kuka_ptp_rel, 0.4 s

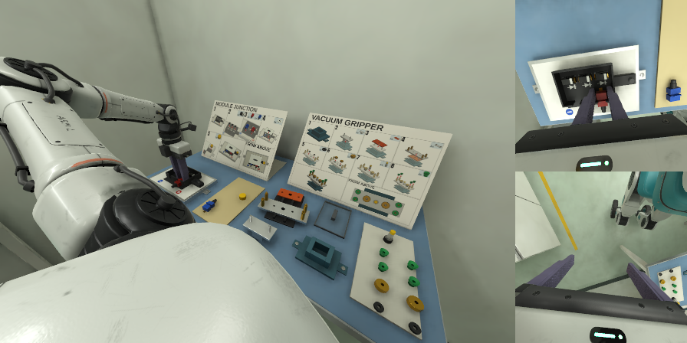R joints -1 130 27 114 -43 93 -144, 321 -310 257, 0 0 -100, 0 100 0, 128. L joints 48 127 -81 83 -61 69 -18, 101 720 37, 0 0 -100, 49 -87 0, 29. Torso joints 333. Base. Head 63 33. Camera 111 79 443, 38 75 -55, 89 -46 0

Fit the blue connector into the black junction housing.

L: PTP_REL {A1 -0.73, A2 1.15, A3 2.30, A4 -0.37, A5 0.57, A6 2.25, A7 -0.40}
